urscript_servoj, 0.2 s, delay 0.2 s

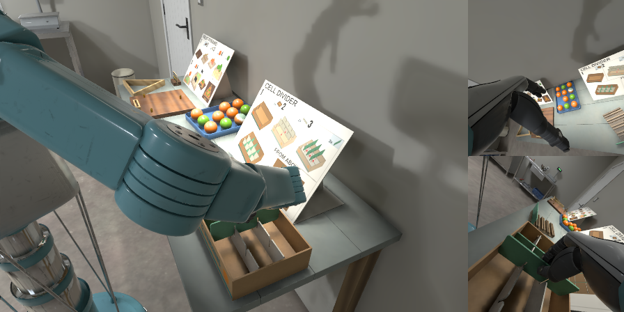R joints 13 76 -45 81 135 -44 -93, 351 -439 96, 4 9 -99, 55 83 10, 0, tips 15 39 124, 21 52 126, 4 54 125. L joints 109 2 -59 79 62 -113 65, 473 -14 593, 0 0 -100, -100 0 0, 96, tips 15 12 123, 21 -106 124, 4 -106 125. Torso joints 449. Base. Camera -80 -711 623, 67 48 -56, 58 -81 0
servoj([0.2353, 1.3238, -0.7829, 1.4089, 2.3478, -0.7686, -1.6207]) # right
rq_move(255) # right
set_thumb([0.015, 0.039, 0.124]) # right
set_index([0.021, 0.052, 0.126]) # right
set_middle([0.004, 0.054, 0.125]) # right
servoj([1.9058, 0.0386, -1.0334, 1.3723, 1.0851, -1.9727, 1.1358]) # left
rq_move(0) # left
set_thumb([0.015, 0.012, 0.123]) # left
set_index([0.021, -0.106, 0.124]) # left
set_middle([0.004, -0.106, 0.125]) # left
set_torso([0.449])
set_base([0.000, 0.000, 0.0000])

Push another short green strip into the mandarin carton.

servoj([0.2448, 1.2313, -0.7946, 1.3007, 2.3247, -0.7839, -1.6771]) # right
set_thumb([0.016, 0.048, 0.121]) # right
set_index([0.021, 0.046, 0.123]) # right
set_middle([0.004, 0.052, 0.124]) # right
servoj([1.9045, 0.0392, -1.0339, 1.3738, 1.0848, -1.9724, 1.1366]) # left
set_base([0.000, 0.000, -0.0001])
